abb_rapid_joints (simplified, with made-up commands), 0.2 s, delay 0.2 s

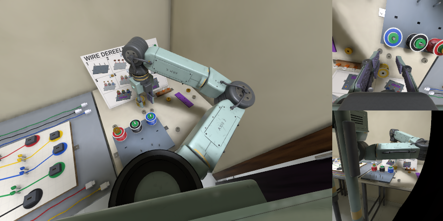R joints 57 90 -71 123 -79 106 35, 610 25 908, -1 1 -100, -54 84 2, 43. Torso joints 618. Base. Head -10 54. Camera 228 -12 1338, 58 -10 -81, -17 -99 0
MoveAbsJ [56.8,89.6,-70.5,123.2,-78.5,106.0,35.3], v10, fine, tool0;
g_MoveTo 42.8;
Set_torso [617.6];
Set_base [0.0,0.0,0.0];
Set_head [-9.5,53.7];

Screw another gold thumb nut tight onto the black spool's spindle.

MoveAbsJ [63.0,89.8,-78.0,113.4,-84.9,101.0,-26.5], v300, fine, tool0;
Set_torso [615.7];
Set_base [0.1,0.0,0.0];
